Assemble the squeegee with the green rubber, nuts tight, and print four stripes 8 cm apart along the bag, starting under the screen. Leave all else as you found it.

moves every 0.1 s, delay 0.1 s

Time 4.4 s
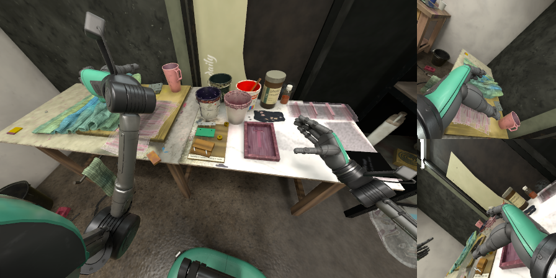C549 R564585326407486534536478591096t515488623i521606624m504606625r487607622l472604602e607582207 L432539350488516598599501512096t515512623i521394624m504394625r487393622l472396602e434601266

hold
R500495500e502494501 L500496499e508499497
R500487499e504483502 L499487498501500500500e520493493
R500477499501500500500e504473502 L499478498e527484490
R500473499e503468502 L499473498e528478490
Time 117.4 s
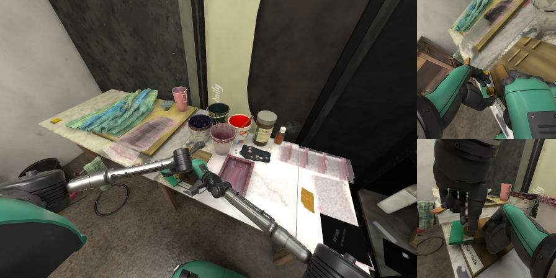C544 R467643346434570528482449584000t521544580i517551625m506544575r490540566l478538560e555597252 L456638338500600500580500440034t515477624i524429626m506429625r490460565l479462558e402575286

L500505501500499500500t500491500i500506499m500508500
Ri499504500 L499509501500498500500t500490500i500506500m500510500
L499508501500501500500t500496500m500505500
L499504501500507500500t500502500i500504500m500504500
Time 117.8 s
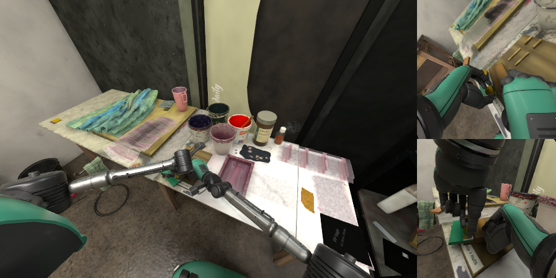C544 R467643346434570528482449584000t521544580i517551625m506544575r490540566l478538560e555597252 L456640338500600500580500441020t515471625i524435625m506437625r490460566l478461560e402576286

L499502501500518500500t500499500i500501500m500501500
L499501501500529500500t501484495i499507498m500507497r500499499l500500498
L500501500500534500500t503469488i498513495m500512494r500500497
L500500500501535500500t502471489l501500497
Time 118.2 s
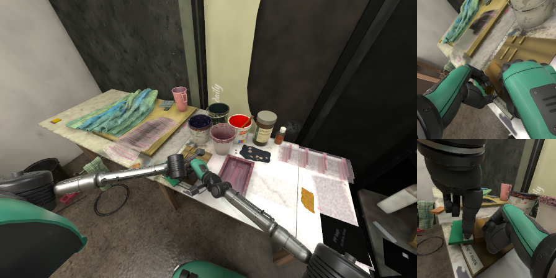C544 R467643346434570528482449584000t521544580i517551625m506544575r490540566l478538560e555597252 L456641338500600500555500416016t517469624i524437625m506439624r490460565l478461559e395570283

L500500500501535500500t501472488i497514495m500511495r500500497
L500500500501535500500t500470487i497516494m499513494r500500497l501499497
L500500500501535499500r500500497
L500499500500533499500t497472488m499512495r500500497l500500498
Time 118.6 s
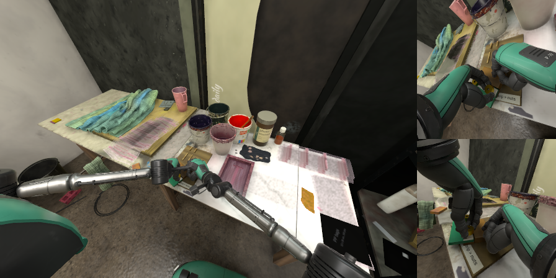C544 R467643346434570528482449584000t521544580i517550625m506544575r490540566l478538560e555596252 L456641338499600500507500400015t520468624i523435625m505440624r490460561l479460555e387561278

L500499500500521499500t496473489m500511495r500500497l500500498
Lt495475490i498517494m501509496l500500498
Lt495477490r500499498l500499498
Lt495478491m500507496r500499498l500499498
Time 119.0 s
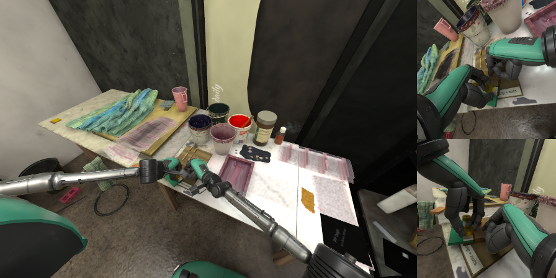C544 R467643346434570528482449584000t521544580i517550625m506544575r490540566l478538560e555597252 L455641338500600500489500401015t518467623i524434625m506441624r490460558l479460553e384557276

Lt496484494i499512496m500506497r500499499
L502500500500502500500t499494498i499504499m500502499r500501500l500501500
Ri498505501 L502499500500499500500t501501500i500499500m501500500r500501501l500501501
L502493500499482499500t501501500i500499500m500499500e506506507
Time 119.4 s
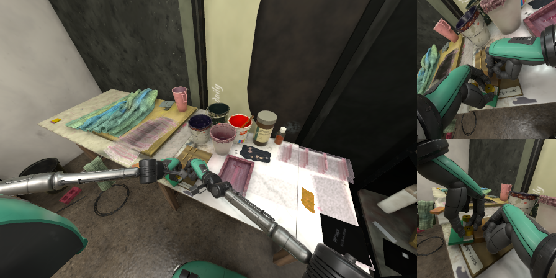C544 R467643346434570528482449584000t521544580i517550625m506544575r490540566l478538560e555597252 L455641338499600501488500401016t518468623i524433625m506440624r490460557l478460552e384557276

L503487501499463499500t500502500i500499500m500499500e514516513
L503489502499453500500t500502500i500499500m500499499e523527517
Ri499505501 L501495502499450500500t499506500i500495500m500494500r500500502l501500501e529533518
L500502503499449500500t498507501m500491501l501501502e534535518
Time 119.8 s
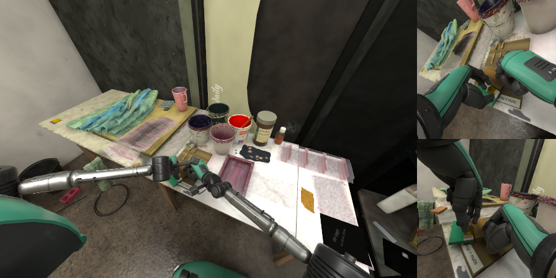C544 R467643346434570528482449584000t521544580i517551625m506544575r490540566l478538560e555597253 L456637338501600500546500411022t518471624i524430626m506437624r491460558l478460553e392566282

L500505503499452500500t497507501i500498500r500499504l501502503
L500503502499469500500r500500504l500501505
L500502500499487501500i500501500
Ri498504500
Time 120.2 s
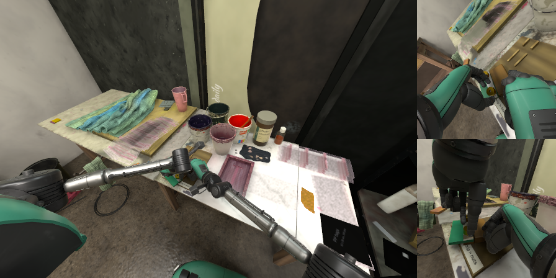C544 R467643346434569528482449584000t521544580i517551625m506544575r490540566l478538560e555597252 L456638338501600500580500440033t516477624i524428626m506430625r491460563l479462557e401574286

L500500501r500500502
Ll500500501
Lm500499500
Lr499499502
hold
Ri499504500 L500500502
hold
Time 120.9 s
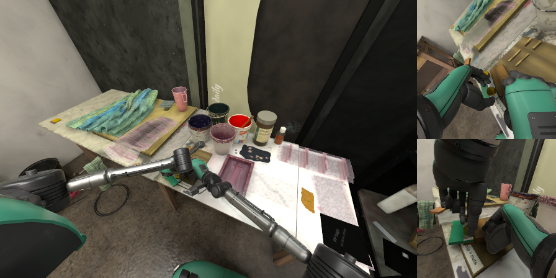C544 R467643346434570528482449584000t521544580i517551625m506544575r490540566l478538560e555597252 L456638338500600500580500440034t516478625i524428626m506429625r490460566l478461559e402575286

hold
hold
L500506500500499499500t499494500i500506500m500506500
L500511500t499489500i500511500m500511500
L499509500500501500500t500489498i499505499m500505499r500500499
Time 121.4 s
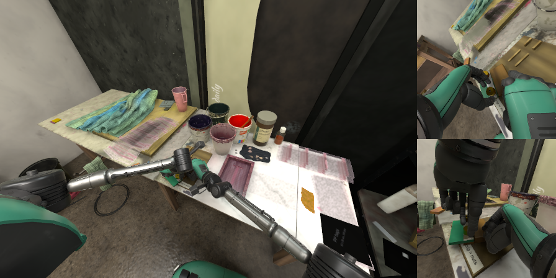C544 R467643346434570528482449584000t521544580i517551625m506544575r490540566l478538560e555597252 L456640338501600500581500441025t515473625i524433626m506434626r490459566l478461559e402576286

L499504501500506500500t500499500i500502500m500501500r500501500
L499502500500516500500t500499500i500502500m500501500
Ri499503500 L499501500500525501500t501485496i499510498m500508498r500500499l501499499
L499501500500529501500t503469487i498517494m500516493r500500497l501499497
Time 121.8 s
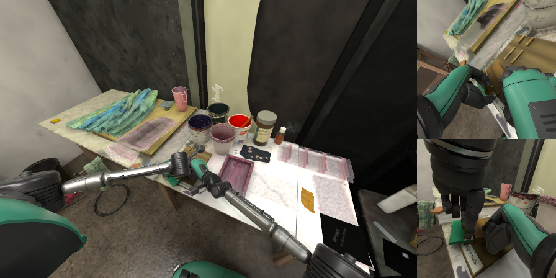C544 R467643346434569528482449584000t521544580i517551625m506544575r490540566l478538560e555597252 L456641338500600500567500426019t515471625i524437626m506437625r490460566l478461559e398573284

L499500500501530500500t504461481i497521492m499518491
L500500500501530499500t502466485i497519493m499514494r500500497
L500500500501530499500t501469487m500511495r500500497l501500498
L500500500500530500500t499473489i497518493m501509496l501500498
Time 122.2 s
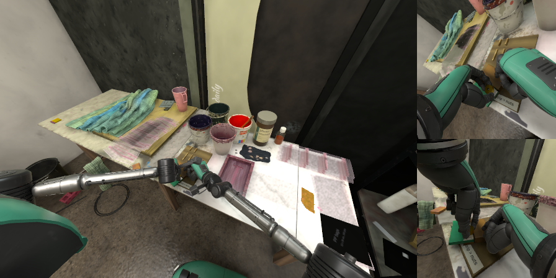C544 R467643346434570528482449584000t521544580i517551625m506544575r490540566l478538560e555597252 L456641338500600500530500405014t520468624i524436626m505442624r490460562l479460556e390565280

L500500500500530500500t496477491i498515495m501506497r500500497l500500498
L501500500500530500500t492482493i498513495m500504498r500500497l500500498
L502500499501528499500t491485495i498512497m501503499l500500498
L502499499500518499500t491487496i498512497m501502500r500499497l500499498
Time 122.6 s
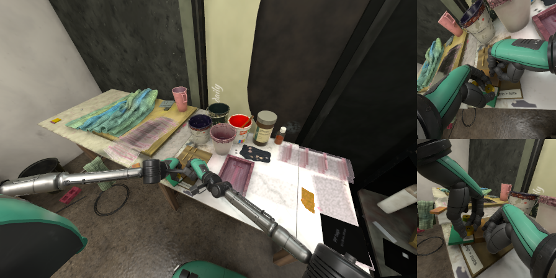C544 R467643346434570528482449584000t521544580i517550625m506544575r490540566l478538560e555597252 L455641338499600500489500401014t521467624i524434626m505441624r490460559l479460553e385557276

L502499499500508499500t490487495i498515495m501502499l500499498
Lt490488495
Ri499505501 Lt490489496i498512496r500499499l500499499
Lt493492498i499509498m500502499
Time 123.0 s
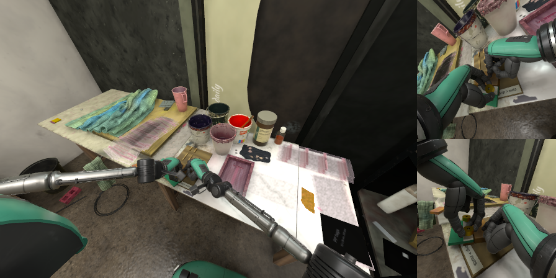C544 R467643346434569528482449584000t521544580i517550625m506544575r490540566l478538560e555597252 L455641338500600501482501402016t519468624i525435626m506440625r490459557l478459552e384556276

L502500499499502500500t498497500i500503500m500501500
Ri498505501 L503499499499499499500t505501500i500499500m500499500r500501501l500501501
L503493499499481499500t505502500m500498500e506506507
L503488500499460499500t504502500i500499500m500497500e514517513
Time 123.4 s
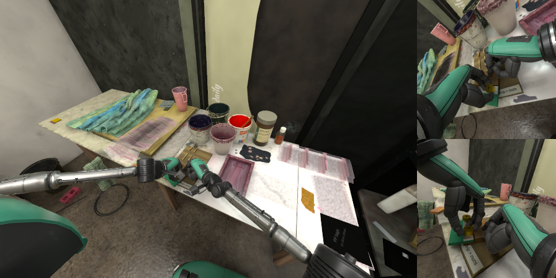C544 R467643346434570528482449584000t521544580i517550625m506544575r490540566l478538560e555597252 L455640337500600500491500400019t518468624i525431627m505438625r490460557l478459552e384556276

L503489502499449500500t502503500i500499500m500498500e523528519
L501495503498447500500t500506500i500496499m500494499r500500501l501500501
L500502503498446500500t497507500i499496499m501492500r500500503l501501504
L500505502499449500500t496506500r500501504
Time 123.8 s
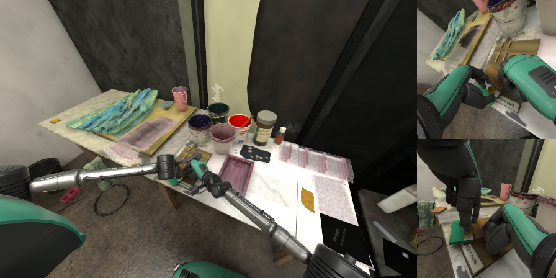C544 R467643346434570528482449584000t521544580i517551625m506544575r490540566l478538560e555597252 L456637338501600500560499420028t519474624i525429626m506432625r490460559l478460553e395569284

L500504501499467501500i499500500l500501502
Lt497502500r500499504l500500502
L499500501500497501500r500499504
hold
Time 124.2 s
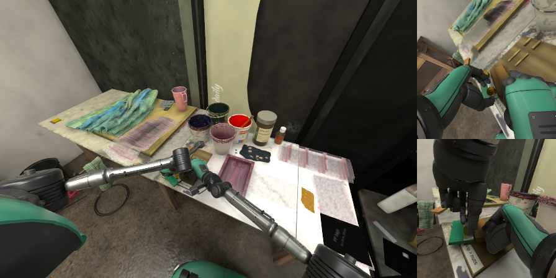C544 R467643346434570528482449584000t521544580i517551625m506544575r490540566l478538560e555597252 L456638338500600500580500440033t515477624i524429626m506429625r490460564l478461557e401574286

L500502501t500498501i500504500m500502501r500500502l501500503
L500506501500499500500t500492501i500506500m500508501
L500510501500498500500t500490500i500506500m500510500
L500508501500501500500t500494500i500506500m500506500
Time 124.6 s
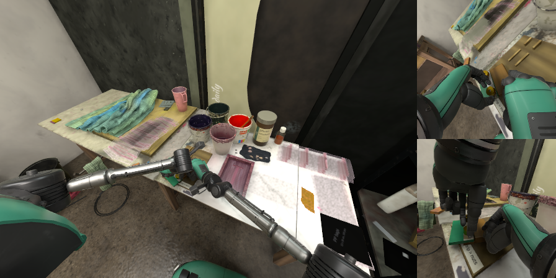C544 R467643346434570528482449584000t521544580i517551625m506544575r490540566l478538560e555597252 L456640338500600500581500441022t515472625i524434626m506436626r490460566l479461559e402575286

Ri499503500 L500504501500506500500t500498499i500501499m500501499
Ri499503500 L499502501500516500500t501487496i499506498m500505497r500500499l500500499
Ri499503500 L499502501500525500500t502476491i498510496m499510495r500500497l500500497
Ri499503500 L499501500500529500500t503468486i498515495m499514494
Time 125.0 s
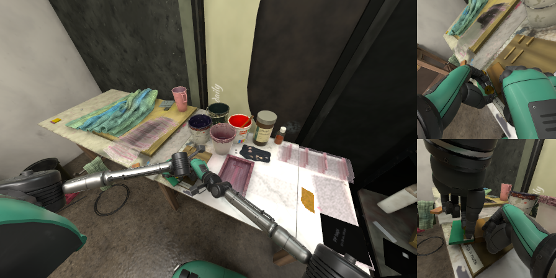C544 R467643346434570528482449584000t521544580i517551625m506544575r490540566l478538560e555597252 L456641338500600500567500426017t516470624i523436625m506438624r490460565l479461559e398572284

Ri499503500 L499500500501530500500t503466484i498517493m499515493r500500497e480478493
L500500500501530500500t501466484i498519493r500500497l501500498
L500500501500530500500t499468485m500513494l501499498
Ri499503500 L501500501500530500500t496469486m500511495r500500497l501499498
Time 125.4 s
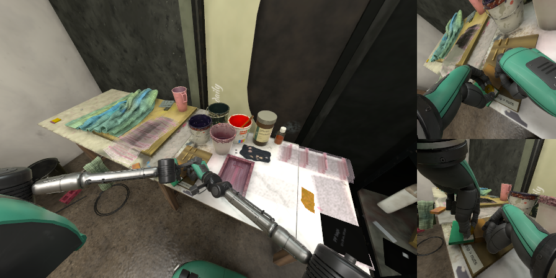C544 R467643346434570528482449584000t521544580i517551625m506544575r490540566l478538560e555597252 L456641337499600500530500405014t522467623i524436625m505441623r490460561l479460555e390564281

Ri499503500 L501500500500530500500t494471488i497518494m500510496r500500497l500500498
Ri499503500 L501500500501530499500t491474489i497517494m501507497l500500498
Ri499503500 L501500499501528499500t489477490i497515495r500499497l500500498
Ri499503500 L501500500500518499500t487480492i498514496m501505498l500499498
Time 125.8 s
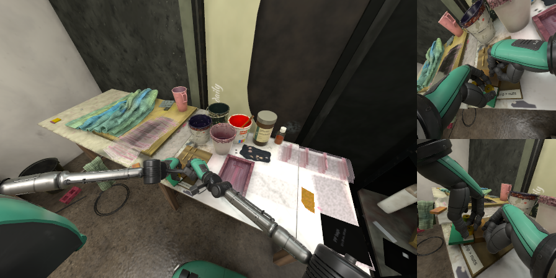C544 R467643346434570528482449584000t521544580i517550625m506544575r490540566l478538560e555597252 L456641338499600501494501400013t524466623i524434625m505442624r491460559l479460553e386558278

Lt485483493i498513496m501505498
Lt484484494i499516495m501504498r499499499
Ll500499499
Ri499504500 Lt494488496i499512497m501503499
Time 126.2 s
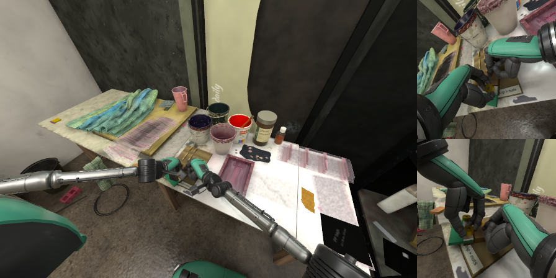C544 R467643346434570528482449584000t521544580i517550625m506544575r490540566l478538560e555597252 L455641338499600501483501401014t514466623i524434626m506442624r490459557l479459552e384555276

L503500499500502499500t505496499i499504499m500501500r501500500
L503499499t513502501i499499500m499498501l500501501
L503492499499493500500t510502500i499498500m499497500
L503486500499483500500t509502500i499498500m499497500
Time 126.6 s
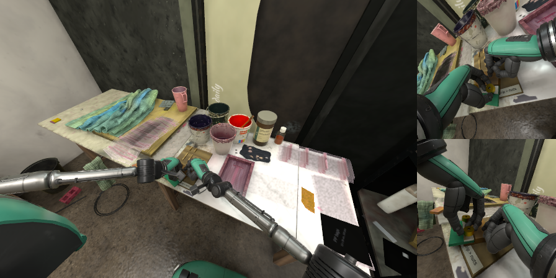C544 R467643346434570528482449584000t521544580i517550625m506544575r490540566l478538560e555597252 L455640337500600501485500401017t519468624i524431626m505440625r491459557l478459552e384555276

L502486501499477500500t504502500i500498500m500497500
Ri499504500 L499491502499475500500t500507500i500495500m500492500r499501502l501500501
L495496506499475500500t496508501m501491501r499501504l501502503
L492499510499476500500t494507501i500499500m501492501l501501505
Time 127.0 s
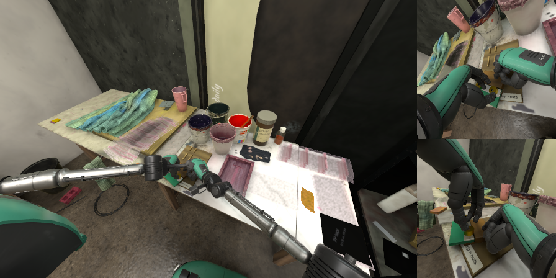C544 R467643346434570528482449584000t521544580i517551625m506544575r490540566l478538560e555597252 L455635338500600500519500402028t522473624i523427626m505433625r490459558l479460553e387559279

L488501513500476500500t494504501r500500506l500501504e509508509
L485501515500476500500l500500503
L483501516499476500500t497501500i500501500r500500504
L485501515499477500500l500500502
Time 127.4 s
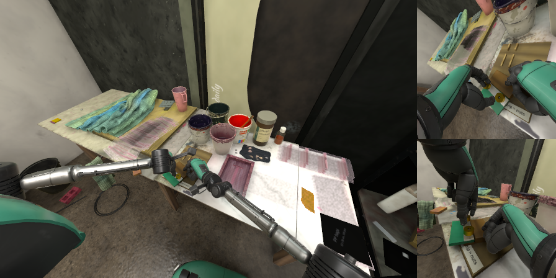C544 R467643346434570528482449584000t521544580i517551625m506544575r490540566l478538560e555597252 L450635343500600501548500412034t516477625i523428626m506429625r490460564l479461557e390562282

L488502513499477500500r500500502
L492503509500476500500
L495507506500476500500
L498509503499478501500
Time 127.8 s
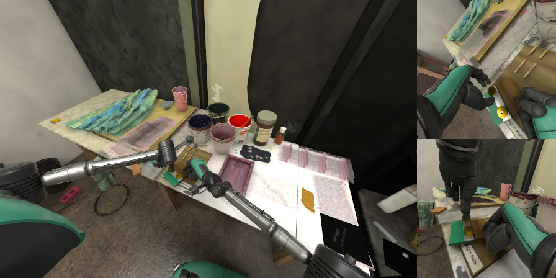C544 R467643346434570528482449584000t521544580i517551625m506544575r490540566l478538560e555597252 L446636347501600501578500437033t515477625i523428626m506429625r490460566l478461559e396568285

L500507501499486501500
hold
hold
L499501501
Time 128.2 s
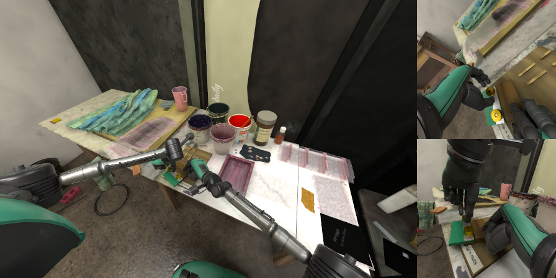C544 R467643346434570528482449584000t521544580i517551625m506544575r490540566l478538560e555597252 L446638347500600500585500447033t515477625i523428626m506429625r490460566l478461559e399571287

Ri499504500
hold
hold
L499501501
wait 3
L501503501500499499500t500494500i500507500m500505500
L503505500
L503504500500502499500i500507500m500505500
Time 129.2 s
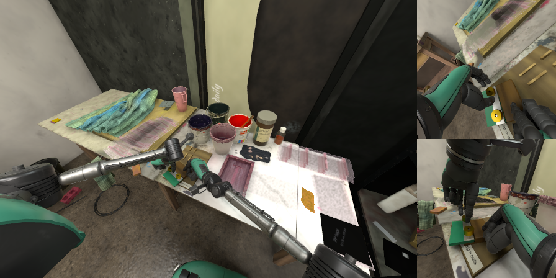C544 R467643346434570528482449584000t521544580i517551625m506544575r490540566l478538560e555597252 L446638347500600500585500448028t515475625i523432626m506431625r490460566l478461559e399571287

L501502500500508500500t500495500i500505500m500505500
L499501500500526500500t500497499i500503499m500502499e482483493
L499501500501545500500t501489497i499507498m500504498r500500498l501500499
L499501499501554500500t501483494i499510496m500506497r500500497l501500497
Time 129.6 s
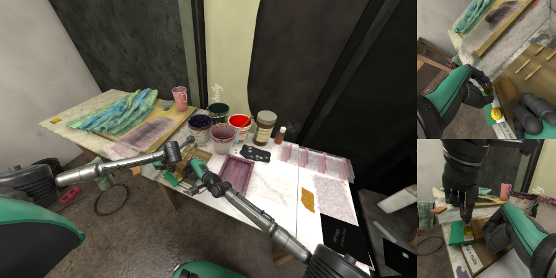C544 R467643346434569528482449584000t521544580i517551625m506544575r490540566l478538560e555597252 L446639347500600500569500428020t516471625i524436626m506436625r490460566l478461559e393565284

L500501498501556500500t501479493i499511496m500508497
L500500499501557500500i498512496m500508497r500500497
L499500499501555500500i498513496m500509496r500500497l500500498
L499500499501546499500m500510496l500500498
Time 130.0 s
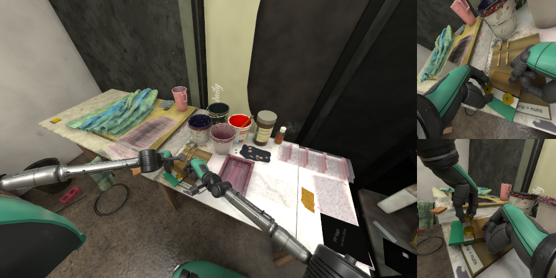C544 R467643346434570528482449584000t521544580i517551625m506544575r490540566l478538560e555597252 L446639346500600500506500400016t516468624i524436625m506436625r491460563l479461556e384555277

L499500499501536499500r500500497l500499498
L500500500501530499500
Ri499505501 L499500500501528500500r500500497l500499498
L499500501501527500500
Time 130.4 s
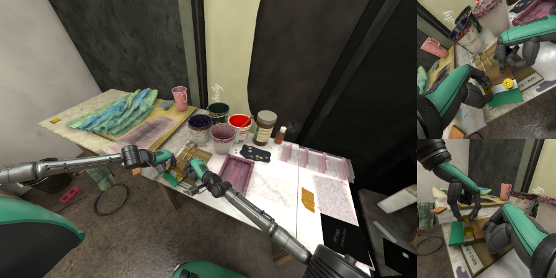C544 R467642346434570528482449584000t521544580i517550625m506544575r490540566l478538560e555597252 L446639346500600500447500415016t515468624i524437625m506436625r491460559l479460554e381549274

L499500501500526500500
L498500501500525500500r499499499l500499498
L498500502500526500500
L498501502500530500500e507505510
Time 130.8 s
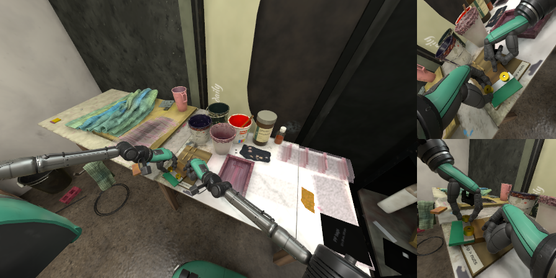C544 R467643346434570528482450584000t521544580i517551625m506544575r490540566l478538560e555597252 L445639346500600500420500440016t515468624i524436626m506436625r490459557l478459552e382550276

Ri498504500 L498501502500537500500r500499499
L498500502501542500500
L498501502501548500500
L498501502501553501500r500498499
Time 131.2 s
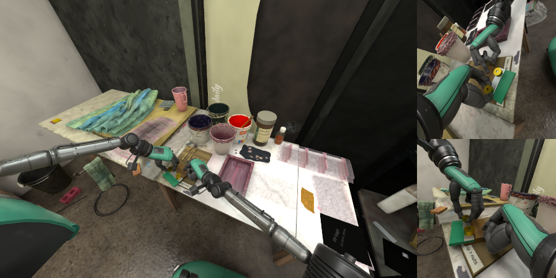C544 R467643346434570528482449584000t521544580i517551625m506544575r490540566l478538560e555597252 L446640347500600501400500490016t516467624i525436626m506436625r490458556l478459551e388555283

L498501503500556501500
L498501503500557501500e540513534
L498502503500557501500
L498502503501557501500
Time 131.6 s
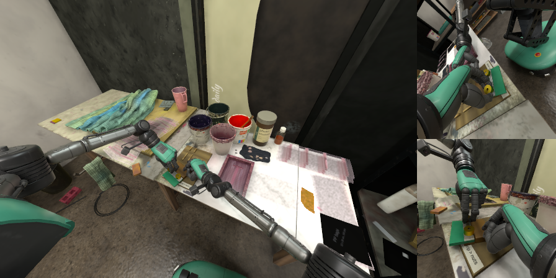C544 R467643346434570528482449584000t521544580i517551625m506544575r490540566l478538560e555597252 L446639347501600501417500556016t515467624i525436626m506436625r490457556l478459551e399561293

L498502502501557502500e538498525
Ri499503500 L498502502500553502500
L498501502500534502500
Ri499502500
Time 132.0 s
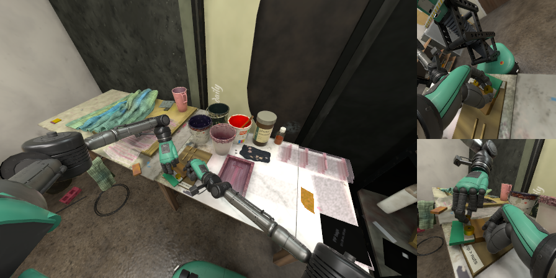C544 R467643346434570528482449584000t521544580i517552626m506544575r490540566l478538560e555596253 L446640347501600500489500599016t515468624i524437625m506436625r490457556l478459551e415561304

Ri499502500 L498501502500503501500
Lt504482494
hold
Ri499501500 Lt503487496i498509497m500507497
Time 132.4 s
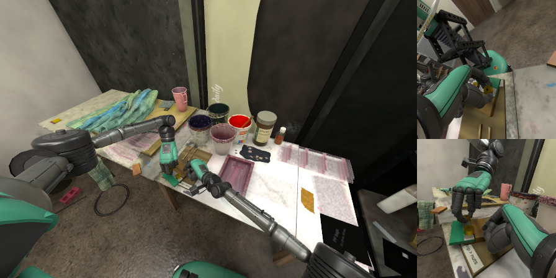C544 R467643346434570528482449584000t521544580i517552626m506544575r490540566l478538560e555596253 L446639347501600500494500600016t515468624i524437625m506436625r490457556l478459551e416561304

L498501502500501500500t500495499i499503499m500503499
L498500502500498500500t499500500i500499500m500499500
L497496501500478500500t500501500i500499500m500499500
L497493501499457500500t500502500i500499500m500499500
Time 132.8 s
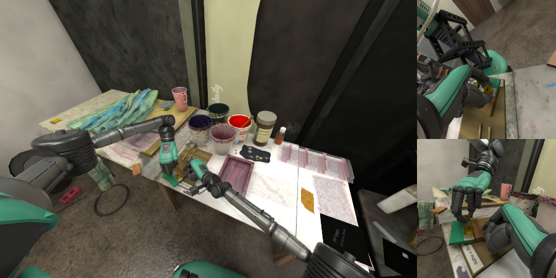C544 R467643346434569528482449584000t521544580i517551625m506544575r490540566l478538560e555596253 L446639347501600500484500599020t514469624i524435626m506434625r490457556l478459551e414561303

Ri499501500 L498493500499445500500t501502500i500498500m500499500e464495481
L499495500499442499500t500506500i500494500m500496499r500501501l500501501e460493477
L500497500499442498500t500507500i500493499m500495499r500501502l501503503e458491471
L500498500499442498500i500496499r500502506l500502505
